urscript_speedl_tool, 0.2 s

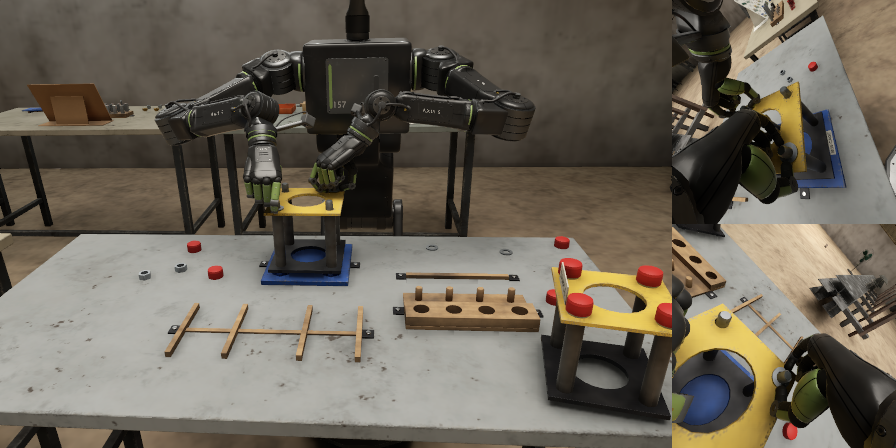R -141 400 1021, 0 100 0, 12 0 -99, 13, tips 17 27 107, 17 65 108, 6 44 65, -10 42 58, -22 41 53. L -15 400 1119, 0 100 0, 96 0 29, 13, tips 17 -27 106, 18 -65 107, 6 -45 65, -10 -42 58, -22 -41 53. Base. Camera 1359, -1 39 92, 100 3 0

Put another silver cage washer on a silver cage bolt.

speedl(in_tool([0.000, 0.000, 0.000, 0.00, 0.00, 0.00]), a=5) # right
rq_move(195) # right
set_thumb([-0.005, -0.029, 0.005]) # right
set_index([-0.005, 0.030, -0.001]) # right
set_middle([0.000, -0.003, 0.010]) # right
set_ring([0.000, 0.000, 0.008]) # right
set_little([0.001, -0.005, 0.005]) # right
speedl(in_tool([0.000, 0.000, 0.000, 0.00, 0.00, 0.00]), a=5) # left
rq_move(197) # left
set_thumb([-0.001, 0.023, 0.002]) # left
set_index([-0.002, -0.030, 0.000]) # left
set_middle([0.000, 0.003, 0.006]) # left
set_ring([0.000, 0.000, 0.000]) # left
set_little([-0.001, 0.005, 0.004]) # left
set_base([0.000, 0.000, 0.00])
